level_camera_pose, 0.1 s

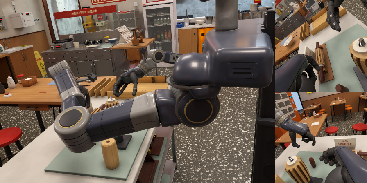R -103 366 959, -25 67 -70, -94 0 34, 76, tips 15 1 124, 21 92 126, 4 92 125, -13 93 122, -27 93 108. L -272 398 883, 0 100 0, -6 0 -100, 38, tips 18 -12 115, 16 -86 119, 6 -44 88, -10 -40 66, -22 -39 60. Base. Camera 581, -4 36 93, 99 12 0
R474591490475567430406500534076t500500500i500500500m500500500r500500500l500500500 L432599471500600500494500400038t500500500i500500500m500500500r500500500l500500500 B500500500

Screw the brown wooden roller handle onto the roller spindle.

Rt500499500l500501500 L432599471500600500494500400093t497523508i506483506m501441537
